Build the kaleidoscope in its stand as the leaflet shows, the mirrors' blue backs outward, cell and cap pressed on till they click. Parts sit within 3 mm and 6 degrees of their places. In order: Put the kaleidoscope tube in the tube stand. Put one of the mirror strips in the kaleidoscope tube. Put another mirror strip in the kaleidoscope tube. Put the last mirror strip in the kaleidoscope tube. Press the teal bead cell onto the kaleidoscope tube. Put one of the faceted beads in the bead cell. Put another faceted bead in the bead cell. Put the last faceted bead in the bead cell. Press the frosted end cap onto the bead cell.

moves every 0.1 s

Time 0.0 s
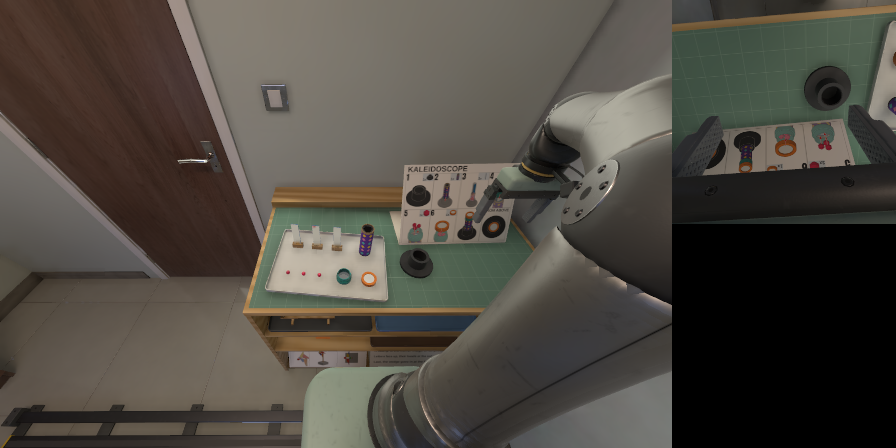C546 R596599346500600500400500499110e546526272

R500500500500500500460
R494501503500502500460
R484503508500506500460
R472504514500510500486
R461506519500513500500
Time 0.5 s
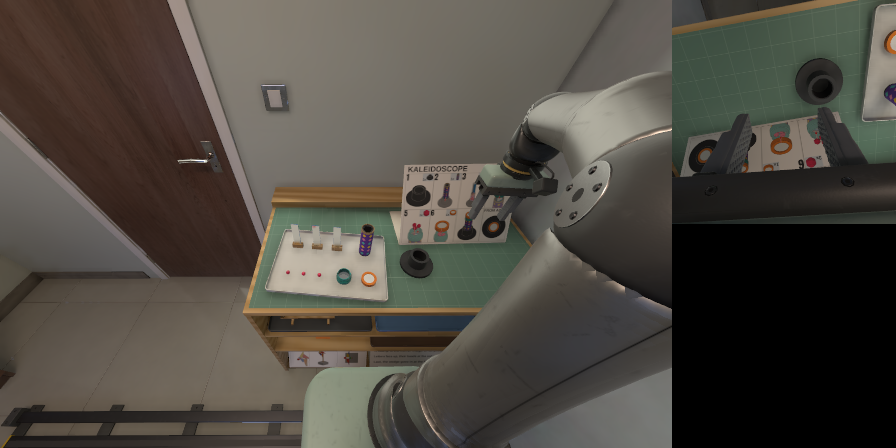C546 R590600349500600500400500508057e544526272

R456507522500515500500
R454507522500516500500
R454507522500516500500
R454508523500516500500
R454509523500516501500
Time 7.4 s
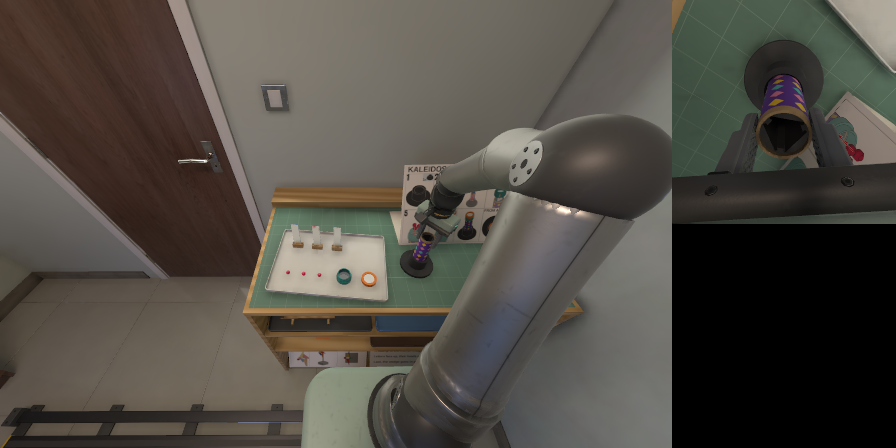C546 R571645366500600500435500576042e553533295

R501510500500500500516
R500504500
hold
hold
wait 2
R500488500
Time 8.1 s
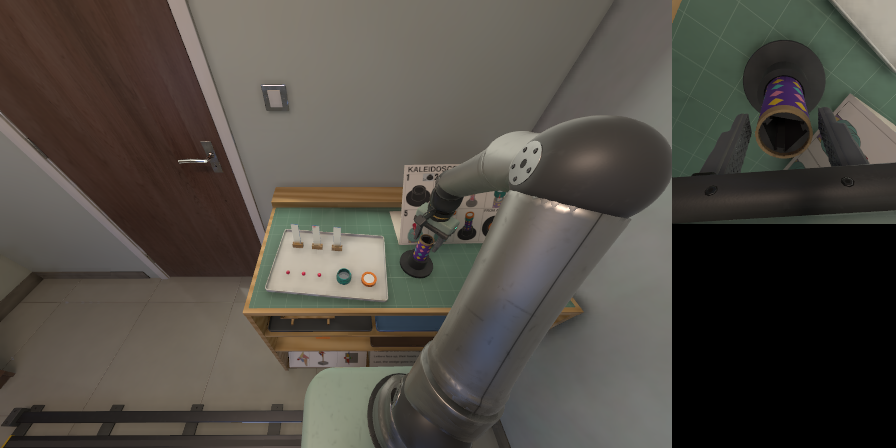C546 R571647366500600500435500576058e554534296

R497475501500501500500
R482471504500506500500
R466475508500511500496
R454482510500514500500
R449490511500516500496
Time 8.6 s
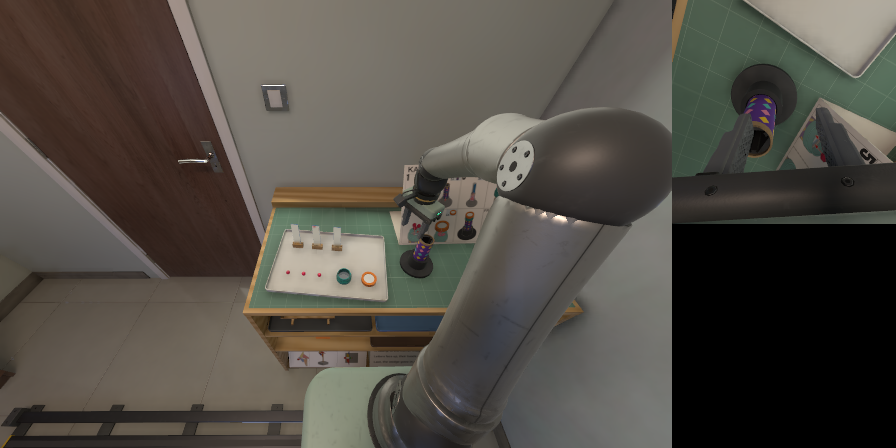C546 R555634370500600500449500586050e547531291

R447496512500517500500
R446498513500517500496
R446499513500517501500
R446500512500518501496
R447502512500518500500
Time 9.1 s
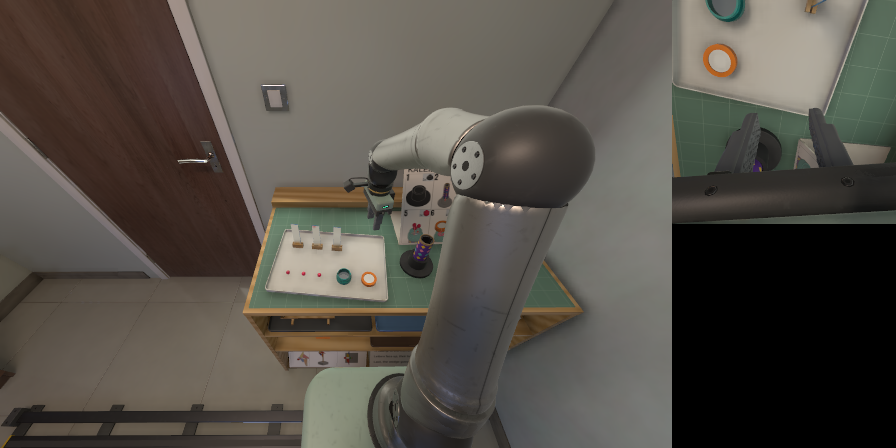C546 R525633377500600500481500598042e538532297

R447503512500517500496
R447505512500517500500
R450507512500516500496e484511519
R463512509501512500500e489510517
R478515505501507501496e492507512
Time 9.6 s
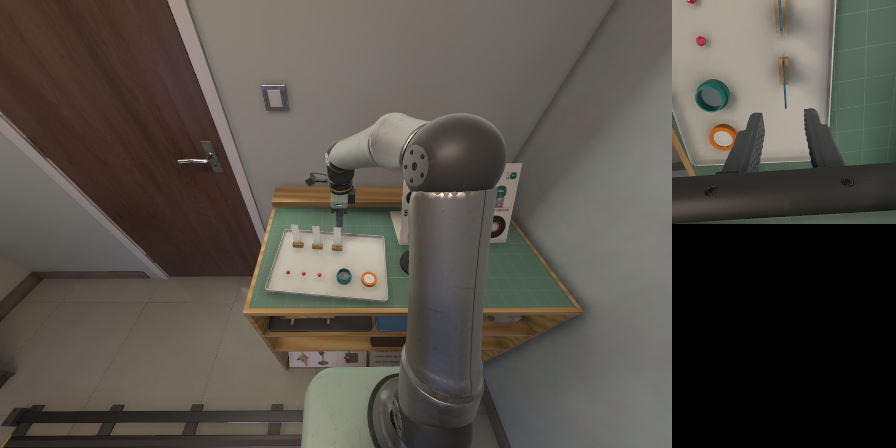C546 R500638382501600500508500600030e530538306

R490509502500503501500
R497503501500501500496
hold
hold
R501508499
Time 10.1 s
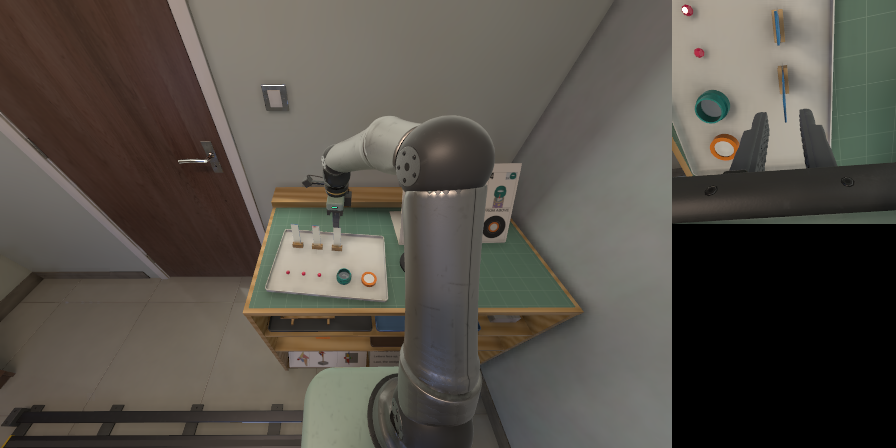C546 R499640383500600500510500600026e528539308

R501516499500501500500
R501517500
R501513500500500500497
R500507499
hold
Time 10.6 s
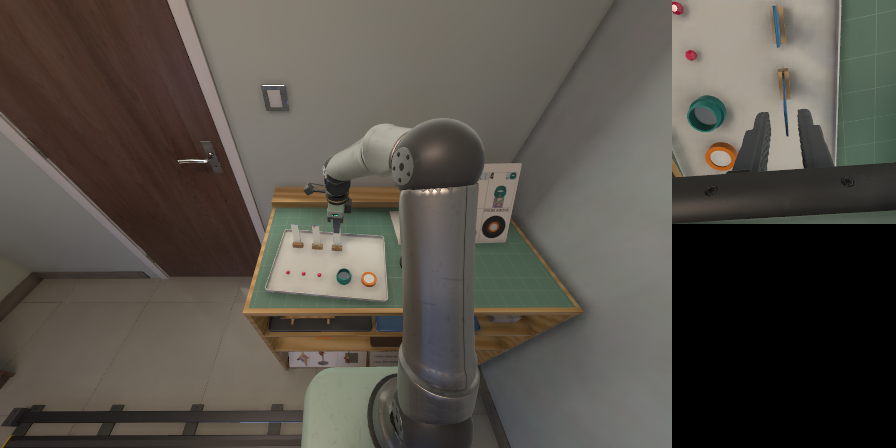C546 R499646382500600500511500599023e528540311

R500500500
R500500500500500500477
hold
R500500500
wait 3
R500490500
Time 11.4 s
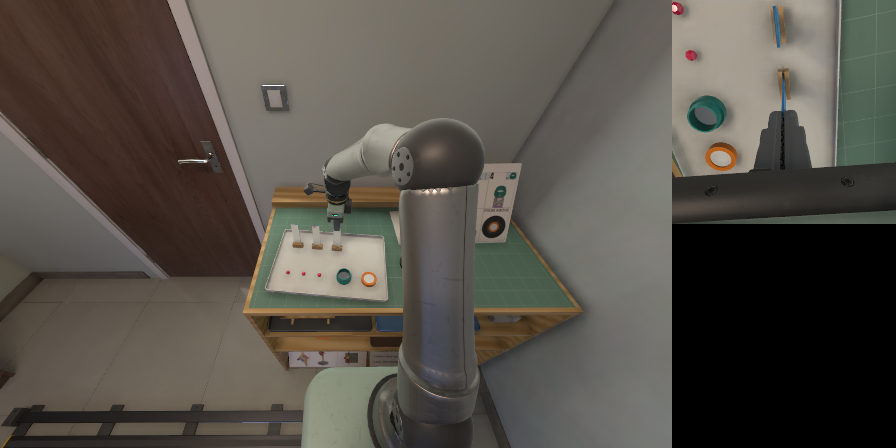C546 R499646382500600500511500599001e528540311

R500478500
R502466500
R504459500
R510455498
R517455496
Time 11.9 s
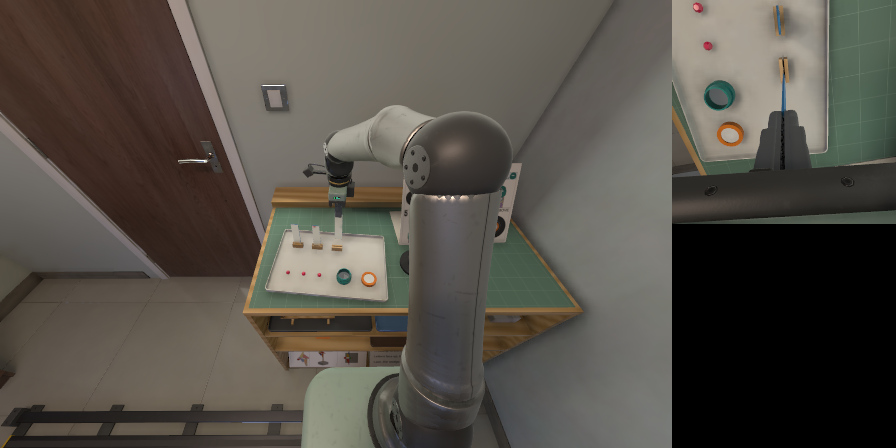C546 R501628382500600500510500599001e529535303

R526458496
R532463494
R538469493
R543475492
R546481492
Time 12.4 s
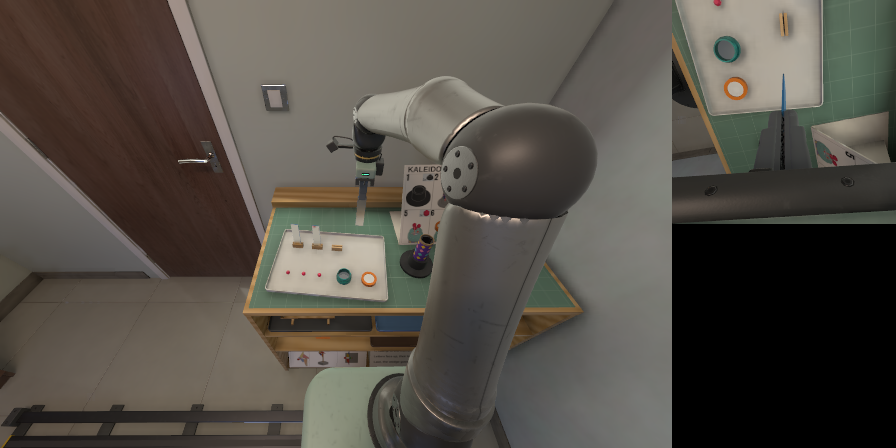C546 R520608378500600500511500599001e535530291

R548486491
R549491491
R549494491
R550497491
R550499490500499500500
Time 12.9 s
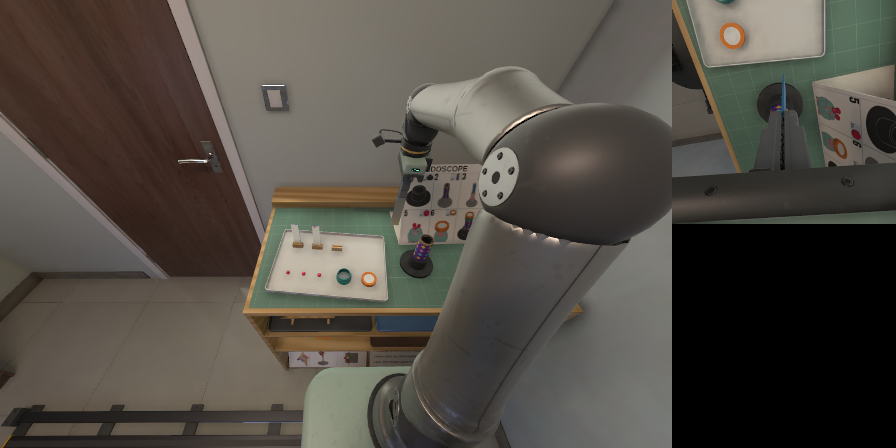C546 R547603373500600500510500599001e539528285

R550501490
R548504491
R539511493
R528515495
R514513498
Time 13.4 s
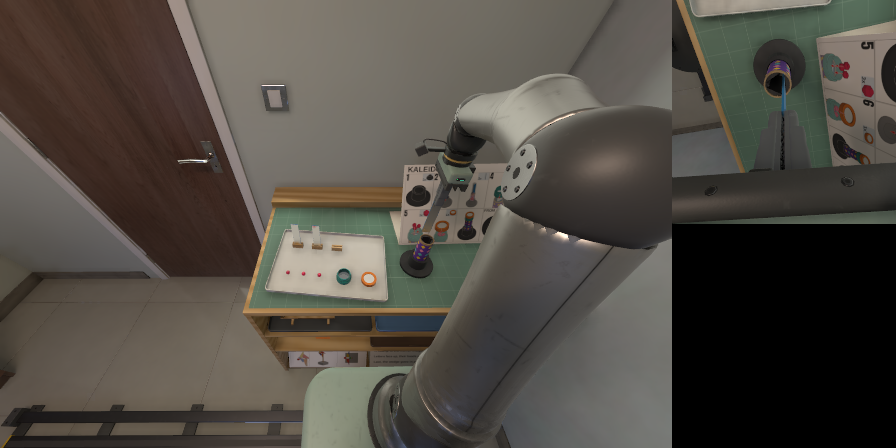C546 R570607369500600500509500600001e544529285

R505509499
hold
R500501500
hold
hold
R499504500
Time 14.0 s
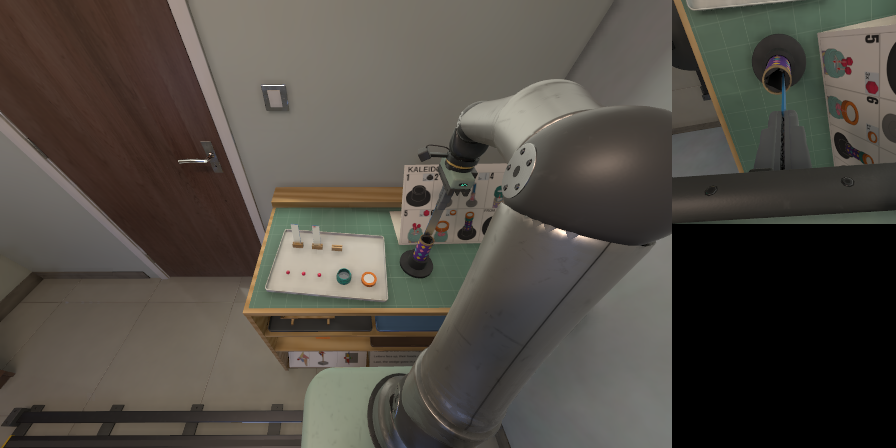C546 R571610369500600500510500600001e544529285

R499508501
R500510501
R500509500
hold
R500501500
